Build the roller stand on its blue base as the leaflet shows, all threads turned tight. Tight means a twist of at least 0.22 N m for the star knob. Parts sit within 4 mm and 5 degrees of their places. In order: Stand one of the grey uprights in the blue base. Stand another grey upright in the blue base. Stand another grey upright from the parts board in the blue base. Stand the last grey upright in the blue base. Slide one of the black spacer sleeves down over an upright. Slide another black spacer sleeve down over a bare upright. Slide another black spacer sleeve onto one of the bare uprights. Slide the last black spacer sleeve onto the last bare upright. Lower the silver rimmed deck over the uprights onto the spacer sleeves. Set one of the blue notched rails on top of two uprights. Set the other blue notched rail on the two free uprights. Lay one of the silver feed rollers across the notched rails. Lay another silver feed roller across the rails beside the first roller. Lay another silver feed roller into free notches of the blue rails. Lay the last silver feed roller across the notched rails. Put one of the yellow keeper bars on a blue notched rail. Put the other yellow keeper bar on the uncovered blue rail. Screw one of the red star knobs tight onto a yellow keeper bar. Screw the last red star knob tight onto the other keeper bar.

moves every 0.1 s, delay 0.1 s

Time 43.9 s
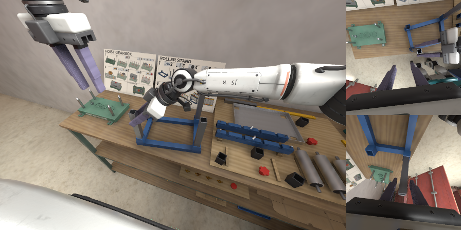C545 R459586328430570512484500401045e570524283 L437549326500600500596500473050e381515287 E515545

R511494498
R519487497
R526482495
R535480493501497499500
R542482491503492498500
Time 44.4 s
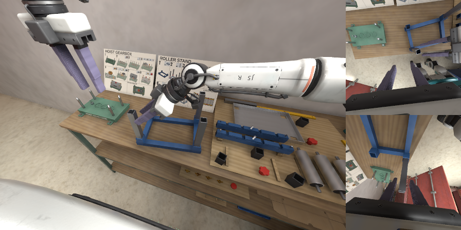C545 R467581327430570512484501401045e578520281 L437549326500600500596500473050e381515287 E515545

R549484490505488498500
R555486488506486497500
R558489488506485497500
R558492488507484496500
R559494489507484496500
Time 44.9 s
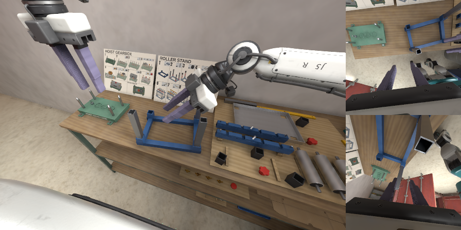C545 R494572321431572505505511401045e599521270 L437549326500600500596500473050e381515287 E515545

R559495489508484496500
R560497490508483495500
R560499491508483495500
R560500492509483495500
R561502492509483494500
